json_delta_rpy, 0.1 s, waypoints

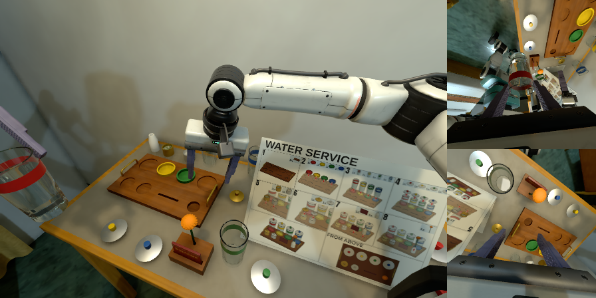R 509 -70 184, 20 12 -97, 25 95 17, 87. L 443 248 352, -36 -52 -78, 82 -57 -1, 67. Base. Head -14 38. Camera 154 -21 550, 77 -19 -61, -24 -97 0

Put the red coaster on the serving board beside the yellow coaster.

{"right": {"position": {"x": -75.8, "y": -61.1, "z": 28.8}, "rotation": {"roll": 2.7, "pitch": 6.4, "yaw": -13.3}}, "left": {"position": {"x": -0.2, "y": 0.0, "z": 1.6}, "rotation": {"roll": 0.2, "pitch": -0.2, "yaw": -0.4}, "grip": 0.44}, "head": {"pan": 0.3, "tilt": -0.1}}
